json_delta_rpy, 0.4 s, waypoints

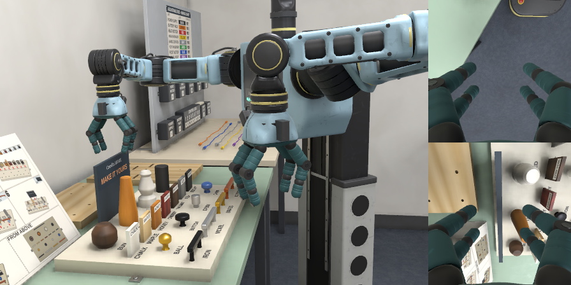R 457 -191 1006, -2 1 -100, -81 58 2, 59, tips 19 -37 131, 19 37 131, -19 38 131, -19 -38 131. L 303 362 1013, 0 0 -100, -100 0 0, 60, tips 18 38 131, 19 -38 131, -19 -38 131, -19 38 131. Base. Camera 661 983 1238, -38 -91 -19, -92 39 -4

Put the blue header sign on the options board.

{"right": {"position": {"x": -85.0, "y": -98.4, "z": 10.4}, "rotation": {"roll": -0.2, "pitch": -0.7, "yaw": -10.5}, "grip": 0.53, "thumb": {"thumb_x": 0.0, "thumb_y": -0.3, "thumb_z": 0.0}, "index": {"index_x": 0.0, "index_y": 0.8, "index_z": -0.1}, "middle": {"middle_x": 0.0, "middle_y": 0.7, "middle_z": 0.0}, "ring": {"ring_x": 0.0, "ring_y": -0.7, "ring_z": 0.0}}, "left": {"position": {"x": -0.6, "y": -0.9, "z": 0.6}, "thumb": {"thumb_x": -0.1, "thumb_y": 0.0, "thumb_z": 0.0}, "index": {"index_x": 0.0, "index_y": -0.6, "index_z": 0.0}, "middle": {"middle_x": 0.0, "middle_y": -0.2, "middle_z": 0.0}, "ring": {"ring_x": 0.0, "ring_y": 0.3, "ring_z": 0.0}}}
